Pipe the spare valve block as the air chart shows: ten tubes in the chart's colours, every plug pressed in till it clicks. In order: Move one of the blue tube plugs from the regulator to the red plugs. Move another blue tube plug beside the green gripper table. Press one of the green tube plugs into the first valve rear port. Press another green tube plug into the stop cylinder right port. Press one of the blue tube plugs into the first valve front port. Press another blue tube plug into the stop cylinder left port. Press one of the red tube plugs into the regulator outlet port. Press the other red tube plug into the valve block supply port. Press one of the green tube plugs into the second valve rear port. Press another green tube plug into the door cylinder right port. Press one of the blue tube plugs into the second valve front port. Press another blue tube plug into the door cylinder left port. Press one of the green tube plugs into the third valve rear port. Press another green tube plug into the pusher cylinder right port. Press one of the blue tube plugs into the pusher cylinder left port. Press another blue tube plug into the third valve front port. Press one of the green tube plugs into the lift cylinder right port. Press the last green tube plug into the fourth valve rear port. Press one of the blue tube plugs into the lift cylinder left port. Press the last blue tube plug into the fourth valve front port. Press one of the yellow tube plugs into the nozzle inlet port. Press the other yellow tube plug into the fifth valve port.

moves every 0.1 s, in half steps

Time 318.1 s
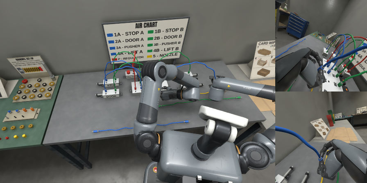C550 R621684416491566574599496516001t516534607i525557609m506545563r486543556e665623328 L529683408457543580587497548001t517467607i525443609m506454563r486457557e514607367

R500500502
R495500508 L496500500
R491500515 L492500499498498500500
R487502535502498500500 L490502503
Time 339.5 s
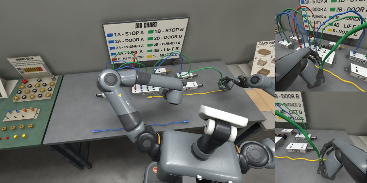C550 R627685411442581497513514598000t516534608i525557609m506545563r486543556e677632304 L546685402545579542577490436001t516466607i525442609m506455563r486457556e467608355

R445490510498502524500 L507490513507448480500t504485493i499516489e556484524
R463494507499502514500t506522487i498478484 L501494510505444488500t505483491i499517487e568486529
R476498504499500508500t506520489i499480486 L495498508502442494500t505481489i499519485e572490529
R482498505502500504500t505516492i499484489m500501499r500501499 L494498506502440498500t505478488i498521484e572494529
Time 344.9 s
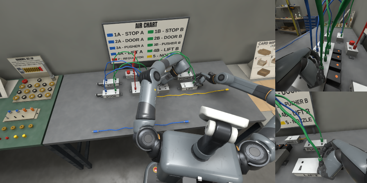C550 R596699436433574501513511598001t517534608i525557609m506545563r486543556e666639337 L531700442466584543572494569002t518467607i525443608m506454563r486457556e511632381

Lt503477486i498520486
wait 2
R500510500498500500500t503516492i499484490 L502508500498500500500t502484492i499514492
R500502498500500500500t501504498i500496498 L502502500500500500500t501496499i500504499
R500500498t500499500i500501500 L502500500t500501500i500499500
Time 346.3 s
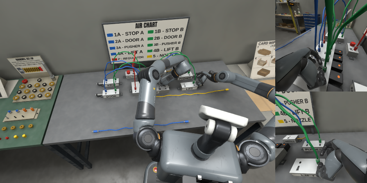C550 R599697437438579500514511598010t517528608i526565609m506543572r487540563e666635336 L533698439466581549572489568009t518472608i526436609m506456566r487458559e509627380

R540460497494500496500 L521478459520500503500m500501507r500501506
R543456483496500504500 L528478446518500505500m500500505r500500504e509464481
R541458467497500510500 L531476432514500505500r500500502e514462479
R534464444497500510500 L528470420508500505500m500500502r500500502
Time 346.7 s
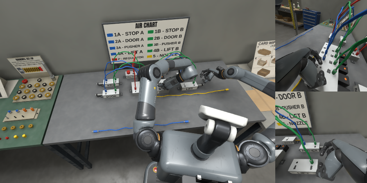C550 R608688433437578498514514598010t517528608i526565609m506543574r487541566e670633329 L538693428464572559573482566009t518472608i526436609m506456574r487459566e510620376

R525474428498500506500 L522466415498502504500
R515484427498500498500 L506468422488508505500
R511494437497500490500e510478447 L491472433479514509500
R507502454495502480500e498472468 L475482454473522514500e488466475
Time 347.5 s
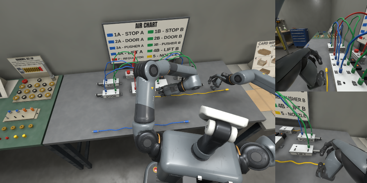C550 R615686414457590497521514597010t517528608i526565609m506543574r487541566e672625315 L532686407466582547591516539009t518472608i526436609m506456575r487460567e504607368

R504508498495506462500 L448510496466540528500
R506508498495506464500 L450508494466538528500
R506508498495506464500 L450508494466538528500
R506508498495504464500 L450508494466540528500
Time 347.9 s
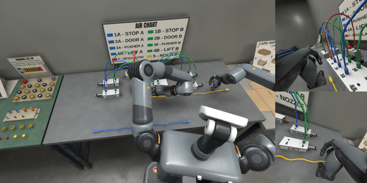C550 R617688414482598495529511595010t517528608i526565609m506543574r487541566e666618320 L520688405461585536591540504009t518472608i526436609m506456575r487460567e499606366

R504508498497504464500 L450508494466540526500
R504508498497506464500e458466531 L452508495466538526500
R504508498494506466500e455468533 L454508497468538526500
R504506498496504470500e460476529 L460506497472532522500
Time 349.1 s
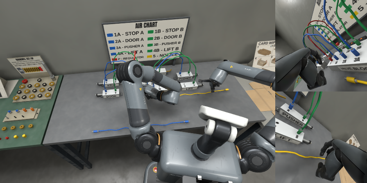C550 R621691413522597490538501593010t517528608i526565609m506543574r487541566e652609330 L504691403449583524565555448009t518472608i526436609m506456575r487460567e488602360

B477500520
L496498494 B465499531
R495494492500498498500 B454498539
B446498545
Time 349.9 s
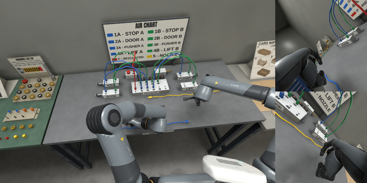C550 R586691385524597495515501599010t517528608i526565609m506543574r487541566e636609312 L475691348445583511576555465009t518472608i526436609m506456575r487460567e469602302

B441497548
B447498542
B456498534
R504502504 B467499526
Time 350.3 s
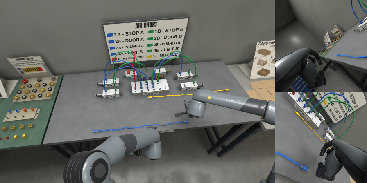C550 R570691365525597499502501600010t517528608i526565609m506543574r487541566e629609300 L464691313444583504580555475009t518472608i526436609m506456575r487460567e465602268

B478499516
R504504506 L501502508 B490500506
hold
hold
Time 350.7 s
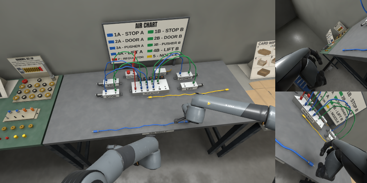C550 R567691360525597499498501600010t517528608i526565609m506543574r487541566e628609296 L463691305444583503580555477009t518472608i526436609m506456575r487460567e465602259

hold
hold
hold
hold
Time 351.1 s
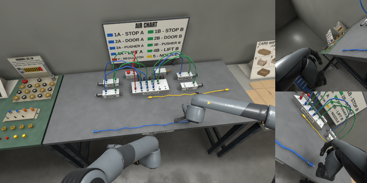C550 R567691360525597499499501600010t517528608i526565609m506543574r487541566e628609296 L463691306444583502580555477009t518472608i526436609m506456575r487460567e465602260

hold
hold
hold
R500500498500500498500 L496500504498502502500
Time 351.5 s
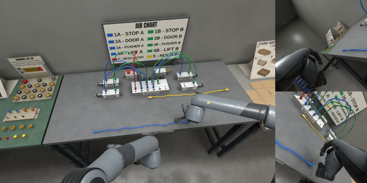C550 R567691360525597499498501600010t517528608i526565609m506543574r487541566e628609296 L463691306444583502580555477009t518472608i526436609m506456575r487460567e465602260

R500502500502502494500 L487502513492506501500
R502504502503502488500 L476506526486514503500
R502506500505502482500 L465508538480520505500
R502510500508504478500 L454510549473526508500
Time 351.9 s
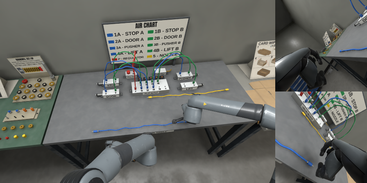C550 R568692360532595501500499600010t517528608i526565609m506543574r487541566e624608297 L458692311442581499576554464009t518472608i526436609m506456575r487460567e464602259

R502512500508504475500 L448510558469532510500e464522493
R502512500508504471500 L445512564465534510500e441538490
R502512500508506471500 L441514566465534510500e433546485
R502512500508506471500 L441514566465536510500e437548483
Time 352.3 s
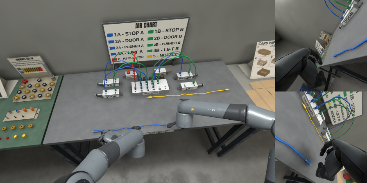C550 R569694361551586505503493600010t517528608i526565609m506543574r487541566e612607300 L446694324435576494560546435009t518472608i526436609m506456575r487460567e454609258

R502512500508504471500 L443512566465536510500e441550482
R504512500508504471500 L443512564467534510500e451546484
R504512500508504473500 L443512562467534508500e469534492
R502510500508504476500e459518515 L452510555471530508500e482520497
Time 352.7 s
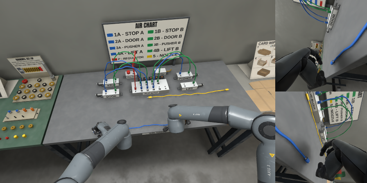C550 R571696361566574507504487599010t517528608i526565609m506543574r487541566e599608302 L435697336429570492542532415009t518472608i526436609m506456575r487460567e444618255

R502510500505504480500e475524518 L463508543477524506500e488518499
R504508500503502486500e485520513 L476506528486516503500e488518497
R502504498503502492500 L487502517492510501500e488514495
R500500498 L493500508
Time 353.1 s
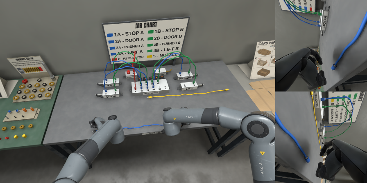C550 R571697361576565508504482598010t517528608i526565609m506543574r487541566e595612305 L427698345425566492526519405009t518472608i526436609m506456575r487460567e442621255

R500500500500500498500 L496500504500504500500
L500500502500502500500
hold
hold
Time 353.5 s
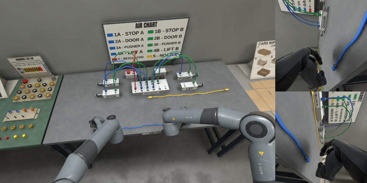C550 R571697361576564508504482598010t517528608i526565609m506543574r487541566e595612305 L427698345425565493525518405009t518472608i526436609m506456575r487460567e442622255

hold
R500510498500498500500 L500510500
R502524500500496500500 L500524502500502500500
R502540500500496500500 L498538502
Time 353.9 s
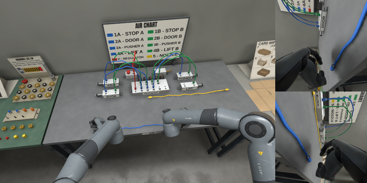C550 R571699361576564509503482598010t517528608i526565609m506543574r487541566e594613305 L427700345425566493525518405009t518472608i526436609m506456575r487460567e442623256

R502548500500496500500 L498546502
R502544500 L500542502
R500534500 L502532500
R500520500 L502520498
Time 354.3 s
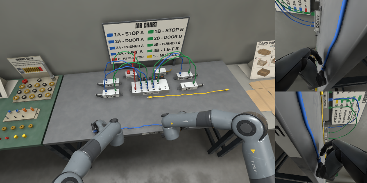C550 R572709361576564511501482598010t517528608i526565609m506543574r487541566e592618308 L427709346425566493524518405009t518472608i526436609m506456575r487460567e443626260

R500512500 L500512498
hold
Lt500501500
hold
Ri500499500 Li500500501
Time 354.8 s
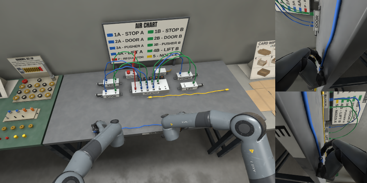C550 R572710361576564511501482598010t517528608i526565609m506543574r487541566e592619309 L427710346425566494524519405009t517472607i526435608m506456575r487460567e443627261

Rt500502500i500497500 Lt500498501i500502501
Rt500504500i499495500 Lt500496501i500504501
Li500505500
R500504498t500503500i500495500 Lt500497500i500505500
Ri500495500 Li500505500
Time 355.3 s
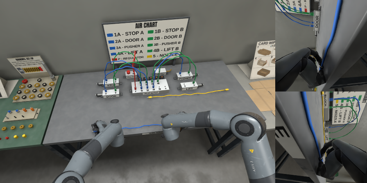C550 R572710362576564511501481598004t517531608i525561609m506543574r487541566e592619308 L427710346425566494524519405004t517468608i525439609m506456575r487460567e443626261

Ri500495500 Lt500498500i500505500
Rt500502500i500495500 Lt500501500i500501500
Rt501502498i500497498 Lt501494496i499507496m500500499r500500499
Rt502512494i499489494m500500498r500500498 Lt503485491i499515490m500500497r500500497
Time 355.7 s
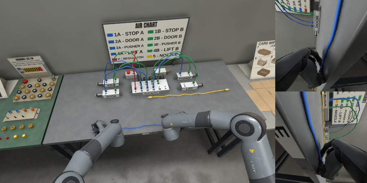C550 R572710362576564511501481598002t517532608i525558609m506543574r487541566e592619308 L427710346425566494524519405003t517468608i525441609m506456575r487460567e443626261

Rt503519488i499482487m500500497r500500497 Lt504478487i499520486
Rt503521488i498481486 Lt504480489m500500497r500500497
R498500498498500504500t504522488i498479486m500500497r500500497 L502500500500500498500t504479488i498521486m500500497r500500497
R496496498497500508500m500500497r500500497 L502496500501500492500m500500497r500500497
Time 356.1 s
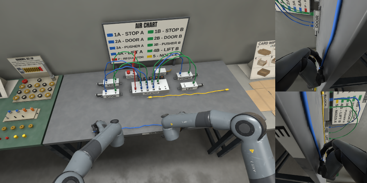C550 R572710361575565511502482598000t514535606i525558608m506543571r487541563e592619308 L427710346425566494524519405000t516466607i525442609m506456571r487459563e443626261

R494488500497500518500m500500497 L504490500501500482500t505479488m500500497r500500497
R494480500496500528500t508519490i499480485m500500497r500500497 L506480500502500474500t506481490i498520486m500500497r500500497
R494474498495502540500t507514492i499484488m500500497 L508472499503498462500t507485493i499516489m500500497
R492470497493502548500t507510495i499487491m500500497r500501497 L510470499504498450500t506490495i499512491m500500497r500499497
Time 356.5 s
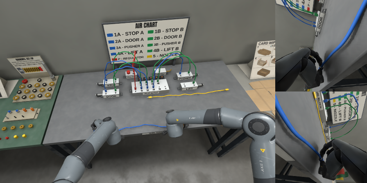C550 R570707361561579508505486599000t514535607i525557610m506544567r487541560e602615307 L428707346439579494528515405000t514465606i525443610m506456567r487459559e439625254

R492466499492502556500t506509496i499488492m500500497r500501497 L510466501504498444500t506491496i499511492m500500497
R488464499492502558500m500500497 L512462501506498440500t506488494i499513490r500499498
R486460499492502558500t506512494i499486490m500501498r500501498 L518458501508496440500t506485493i499515489m500499498r500499499
R482456501494502558500t506515493i499484489 L526452500510494443500t506483491i499517487r500499499
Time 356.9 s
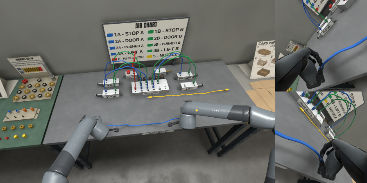C550 R565700360524597502510495599000t515534607i525557609m506544564r487542557e623613301 L433700346477597498535506406000t515466607i525443609m506456564r487458557e433627242

R481454509498502554500t506517491i499482487 L538454495514488447500t506481490i499519486
R485460515501504548500t506519489i499480485m500501500r500501500 L549458490517480453500t507479488i499521483
R494470522505504540500t506519490 L557468484521468463500t507481490i499519485
R500478528509506537500t506516491i499483487 L564476481524460472500t507483491i499518486
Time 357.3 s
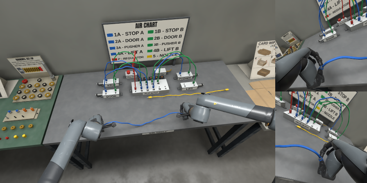C550 R561691363488599503513499599000t515534607i525557609m506545563r486543556e638616296 L444691345510599510550504413000t515465607i525443609m506455563r486457556e430628233

R504482534510508533500t506512494i499486490m500500499r500501499e527510486 L570482477526454476500t506487494i499514490e504486478
R505484536510510529500t505509496i499489492r500500499 L572484473524448480500t506484492i499516488
R505486536510512525500 L574486473521446482500t507482491i499518486
R505486536510514525500r500500501 L574486475521444485500t507480489i499520484
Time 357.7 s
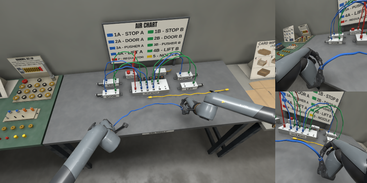C550 R561688371467594511521495598001t517534607i525557609m506545562r486543555e642619294 L459687340518593533578507438000t515466607i525443609m506455563r486457556e432625231

R505486536508516523500 L574486475519444489500t507479488i499521483
R508486535509516521500 L570486477517442491500
R508488529509520517500 L562490480516442495500
R509492521509524513500 L553492488516442499500e561462593
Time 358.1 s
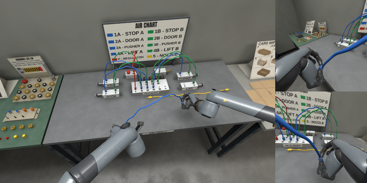C550 R562684379455587522534494594001t517533607i525557609m506545562r486544556e643620294 L474684336506585552597507477000t515465607i525443609m506455563r486457556e438619244

R509496513509528509500 L541496493516440503500e571468597
R512498507510530507500t503511495i499488492m500500501r500499500 L530500498514440505500e575484596
R514500503510532507500 L524502502514440507500
R514500501510534505500 L520504503513440509500e582498580
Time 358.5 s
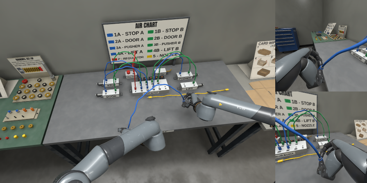C550 R564684381456583535551491585001t517533607i525557609m506545563r486543556e641619295 L480683335483580558598509516000t515465607i525443609m506455563r486457556e453615264

R514498501508534505500t504513494i499486491 L520504503513440509500e597486567
R514498501510534505500t504516492i499484489 L520502503513442509500e602482554
R512500499510534503500t505518491i499483487 L520498503516444505500e591490541
R512500501508532503500t505520489i499481485 L518500503516448499500e574496529
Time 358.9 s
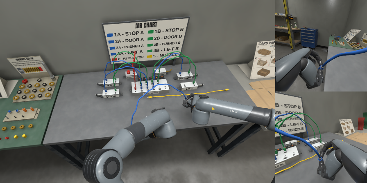C550 R568684382465578553574488567001t517534607i525557609m506545563r486543556e636617298 L483683336451571551578510562000t515465607i525443609m506455563r486457556e474612276

R510500501506528502500t506522487i499479483 L514502505514454499500e565498523
R508500501506522502500t506521489i499480485 L510500505510462503500e553506522
R506500500504516502500t505516492i499484488m500500499r500501499 L508500503506472506500
R504500500502510502500t505512495i499487491m500501498r500501498 L506500500501482508500t508481490i499520483
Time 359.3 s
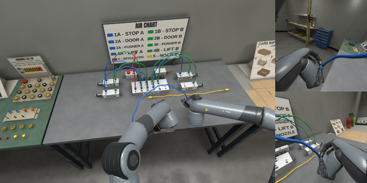C550 R570683383473574561584487553001t516534607i525557609m506545563r486543556e631616300 L485683336436566540557505582000t515465607i525443609m506455563r486457556e485613281

Rt504509496i499489493m500500499r500501499 Lt508485493i499517487m500499499r500499499
L500500500t507489496i499513490m500499498
Rm500500501r500500501 L500500500500500500500t507492497i499511492m500500499
hold
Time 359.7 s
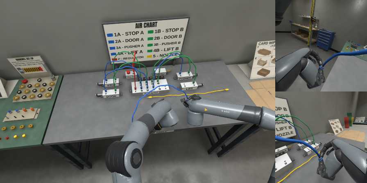C550 R570683383474574562585488551001t517533608i525557609m506545562r486544555e631617301 L485683336434565537553507584001t517467608i525443609m506454562r486457555e486615282

Lm500500501r500500501
hold
hold
hold
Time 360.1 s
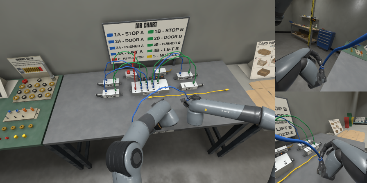C550 R570684383474574562585488551002t517533608i525557609m506546563r486544556e631617301 L486683337434565537553507584002t520468608i525443608m506455563r486457556e486615282

Lt501489495
B504500496
B514500485
B527499471
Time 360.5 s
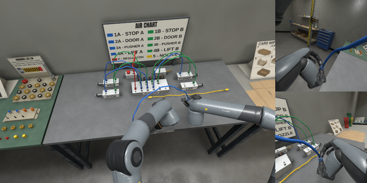C550 R571683383474574562585487551002t517533608i525557609m506546563r486544556e631617302 L486683338434565538554506584002t519467608i525443608m506454563r486456556e487615285

R503506508 B539498457
R505508508 L503504508 B548498447
R506504504500500500500 L506502504 B555497441
B559496437
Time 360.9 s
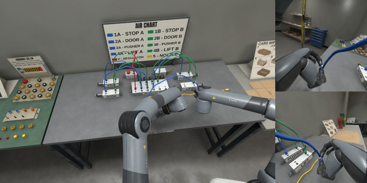C550 R595684400484574565592487537002t517533608i525557609m506546563r486544556e641617309 L503683368441565547567507574002t519467608i525443608m506454563r486456556e495615314

L502500500 B560496437
B557497442
B550497449
B540498458
